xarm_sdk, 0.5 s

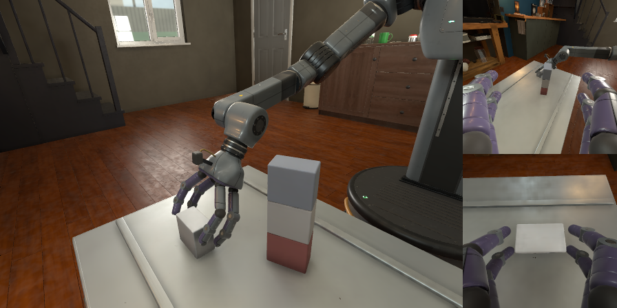R 908 -242 480, 62 0 -79, 0 -100 0, 106, tips 22 -63 176, 22 62 176, -22 62 176, -22 -62 176. L 672 238 791, 47 -83 -29, -86 -50 6, 151, tips 22 88 176, 22 -88 176, -22 -88 176, -22 88 176. Camera 1101 168 846, -54 -74 -40, -79 61 -5
right.set_servo_cartesian([908.2, -242.4, 480.3, 179.8, -38.0, 0.3])
right.set_gripper_position(594)
right.move_thumb(22.1, -62.8, 176.1)
right.move_index(22.1, 62.1, 176.1)
right.move_middle(-22.1, 62.1, 176.1)
right.move_ring(-22.1, -62.4, 176.0)
left.set_servo_cartesian([672.2, 237.8, 790.6, 168.6, -72.5, -48.9])
left.set_gripper_position(850)
left.move_thumb(22.1, 87.6, 175.9)
left.move_index(22.1, -87.7, 175.8)
left.move_middle(-22.1, -87.7, 175.8)
left.move_ring(-22.1, 87.7, 175.8)

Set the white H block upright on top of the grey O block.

right.set_servo_cartesian([910.2, -242.7, 475.3, 179.8, -38.1, -0.1])
right.set_gripper_position(585)
right.move_thumb(22.1, -61.6, 176.1)
right.move_index(22.1, 62.0, 176.2)
right.move_middle(-22.1, 62.0, 176.2)
right.move_ring(-22.1, -61.3, 176.2)
left.set_servo_cartesian([672.0, 237.8, 790.4, 168.5, -72.5, -48.8])
